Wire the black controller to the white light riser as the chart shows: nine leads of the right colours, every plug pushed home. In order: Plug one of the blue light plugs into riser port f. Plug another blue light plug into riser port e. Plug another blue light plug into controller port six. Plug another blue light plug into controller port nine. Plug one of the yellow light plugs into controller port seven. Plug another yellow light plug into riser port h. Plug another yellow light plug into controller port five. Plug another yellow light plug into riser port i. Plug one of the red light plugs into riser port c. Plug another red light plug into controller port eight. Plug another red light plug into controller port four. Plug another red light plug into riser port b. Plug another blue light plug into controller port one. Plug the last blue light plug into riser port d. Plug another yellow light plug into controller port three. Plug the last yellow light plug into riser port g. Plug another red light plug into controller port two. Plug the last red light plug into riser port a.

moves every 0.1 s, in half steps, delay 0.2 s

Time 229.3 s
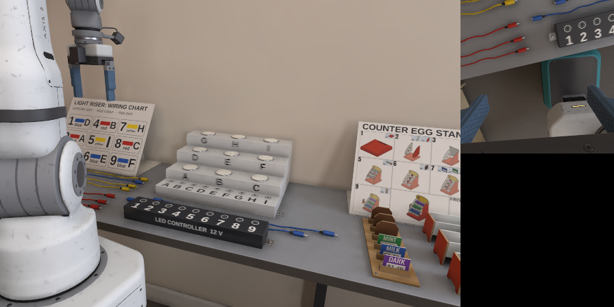C516 R412524443500600500589500454110e429440356

hold
B500500498
B500500493
B500500484
B500500473
R502500501 B500500463
B500500453
B500500444
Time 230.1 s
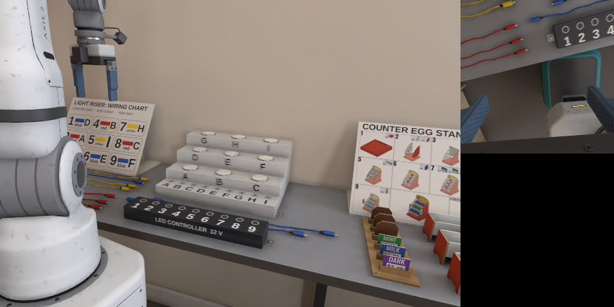C516 R416524444500600500587500451110e429440355

R501500498 B500500433
B500500425
R502500501 B499501416
B500500407
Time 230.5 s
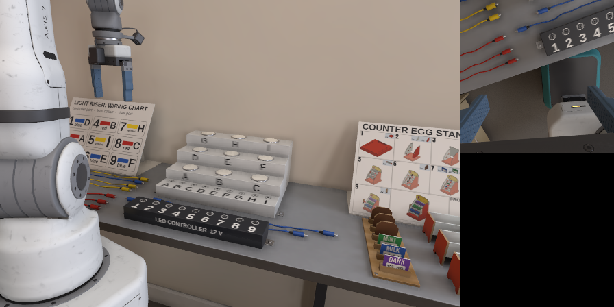C516 R428524444500600499581500442110e432440354

R504500500 B500500400
B498501393
B498500387
B500497388
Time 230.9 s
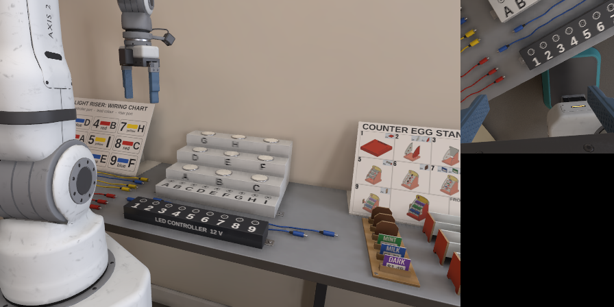C516 R449524441500600499569500427110e434440353

B500499383
R499500502500502500500 B498501378
B502496382
B502496382
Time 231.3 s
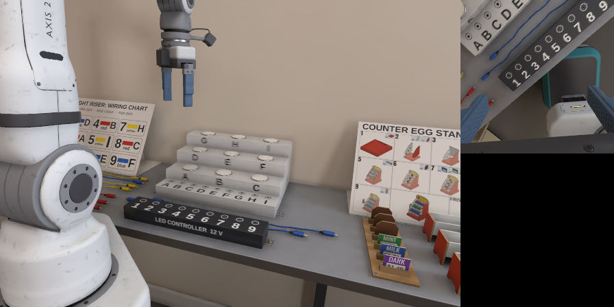C516 R472524432500600499549500413110e437440350

R505502498 B497502387
B499496393
B501492399
B497497398
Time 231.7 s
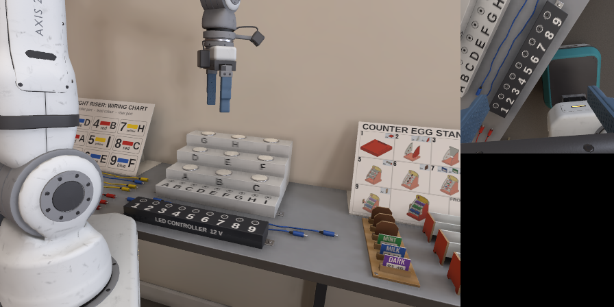C516 R498524414500600499520499402110e441440345

B498495398
B501489409
B499493413
B497494417
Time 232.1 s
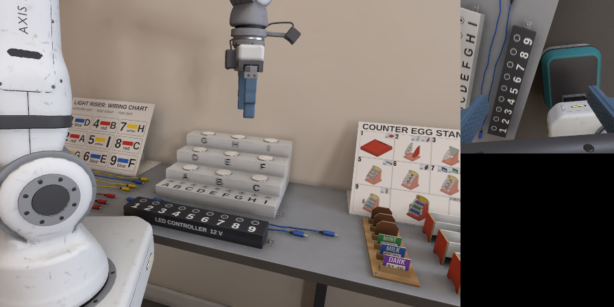C516 R513524397500600499499499400110e443440341

B499489429
R508500488 B497490432
B495491434
B496487444
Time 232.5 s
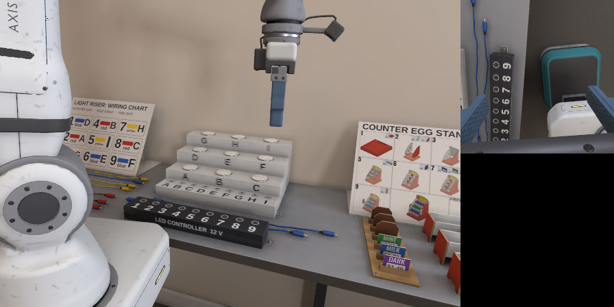C516 R524524379499600500482500402110e444440339

R503500493500498500500 B497487450
B497488454
B498487463
B499486473
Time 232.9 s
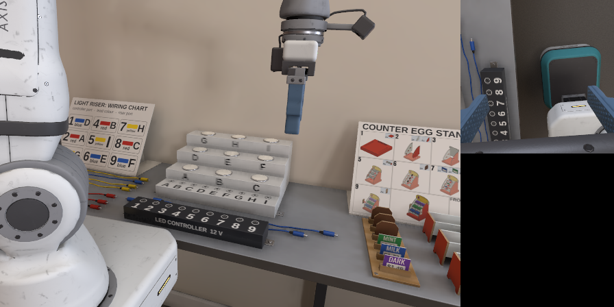C516 R527524370500600500472500404110e444440338

B497487482
R498500505 B492486493
B484486501
B476487506
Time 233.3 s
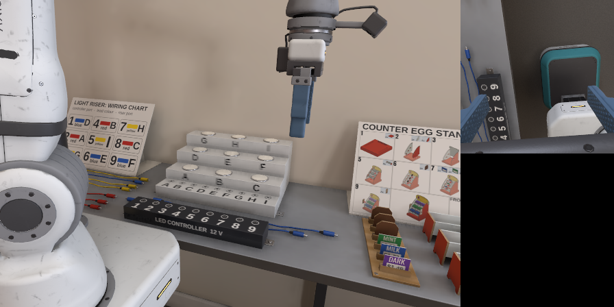C516 R527524367499600500468499405110e442440338

B469488509
B462488514
B455489519
B451490522
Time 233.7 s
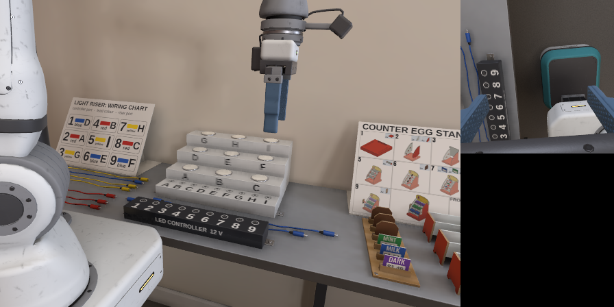C516 R514524376499600500474499404110e430440342

B447490526
B445490530
B445491532
R499500502 B446491533
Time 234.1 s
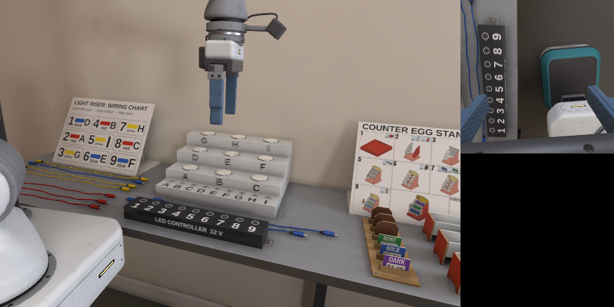C516 R490524389500600499482499402110e408440348

B448491533
B451491530
B456492528
B461491522
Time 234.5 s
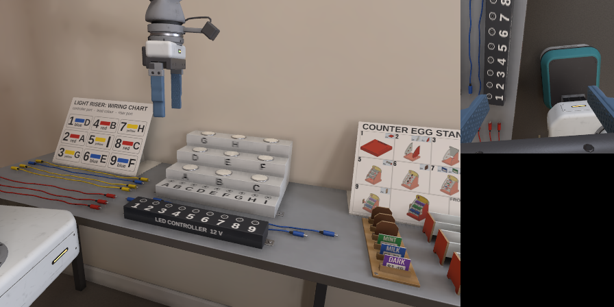C516 R462524402500600499493499400110e385440353

B467491517
R503500499 B473491510
B481491503
B490491496
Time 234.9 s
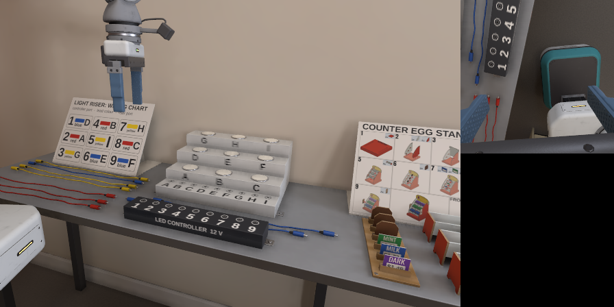C516 R441524411500600499501499400110e371440355

hold
hold
R498500499
hold
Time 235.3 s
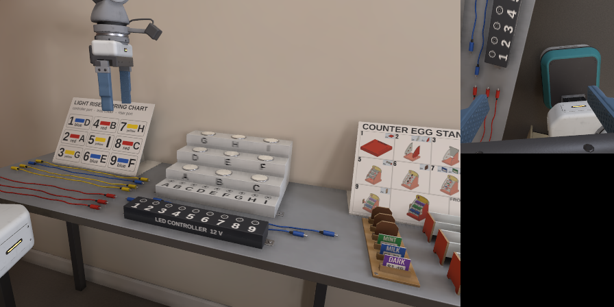C516 R439524411500600499502499400110e369440355

hold
hold
hold
B500500500
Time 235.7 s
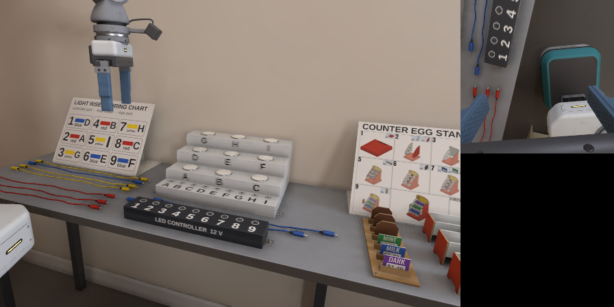C516 R439524411500600499502499400110e369440355

R500504500
R503514499e500514500
R498526499e500530500
R497538501e500540500
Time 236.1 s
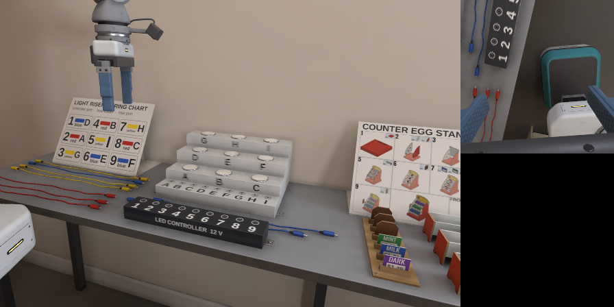C516 R440525411500600499502499400110e370441355

R502548501e502542501
R500550500e502542501
R498548499e502542501
R500544500e500542500
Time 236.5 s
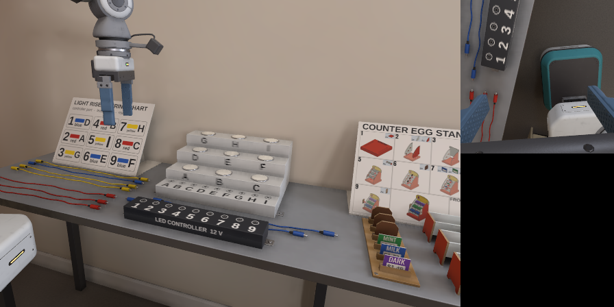C516 R439534411500600499502499400110e369450355

R502542501e500542500
R500540500e500542500
R500538500e498542499
R500540500e500542500
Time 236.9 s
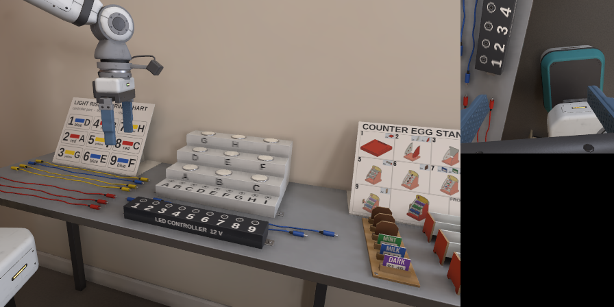C516 R439544411500600499502499400110e369459356

R500542500e500542500
R500540500e500542500
R500540500e500542500
R500540500e498542499
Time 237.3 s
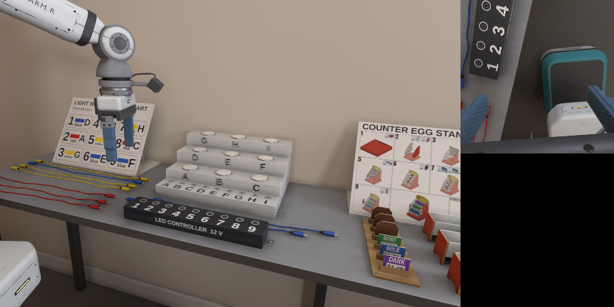C516 R439553411500600499502499400110e369468356

R500540500e500542500
R500536500e498542499
R500528500e497540497
R500514500e496524498
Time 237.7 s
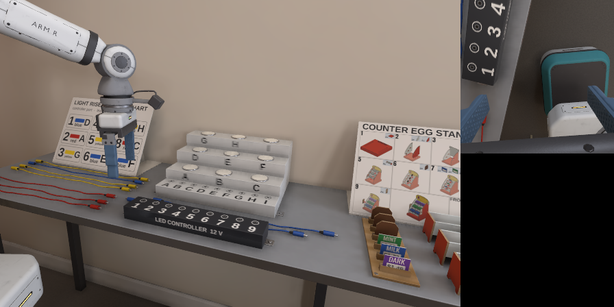C516 R439561411500600499502499400110e369477355

hold
hold
hold
hold
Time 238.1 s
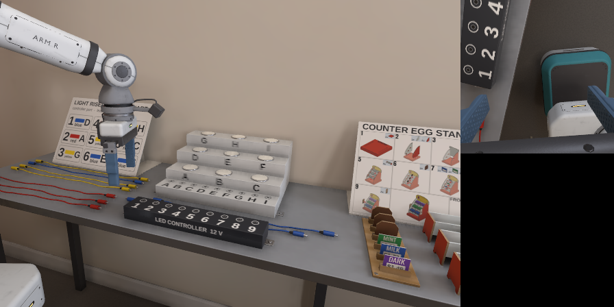C516 R439564411500600500502500400110e369480355

R500500500500500500460
R500498509501502507460
R503498523502506514460
R507508547504512526460
R510522570506516536460
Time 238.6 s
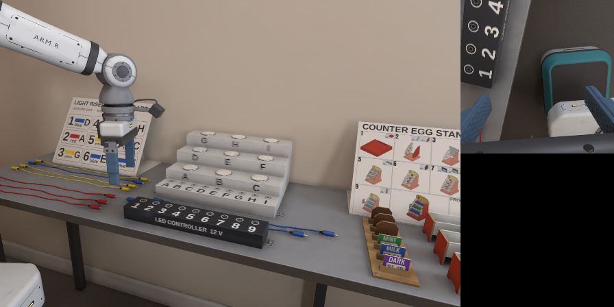C516 R439563413496600500500500400095e372480357

R515540590507516543460
R518552598508518545460
R517560600507518543460
R518566598508518541500
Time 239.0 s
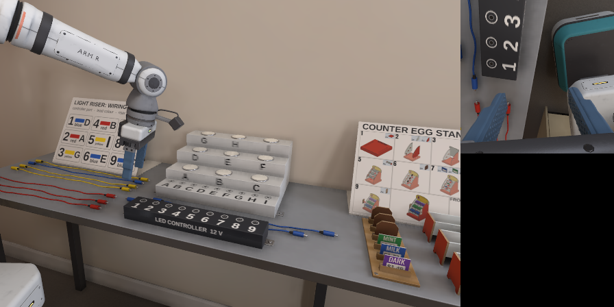C516 R441569428470595506489503401059e392486373

R517568595509516539500
R518570591509516539500
R515570583508516536500
R512566571507514534500
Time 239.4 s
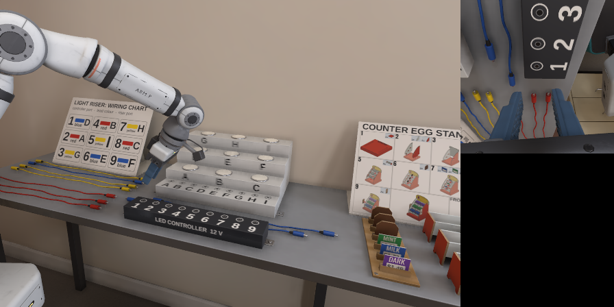C516 R445583449445582516475502403024e413500389

R509550548505510524500
R506534527503508512500
R501514512
hold
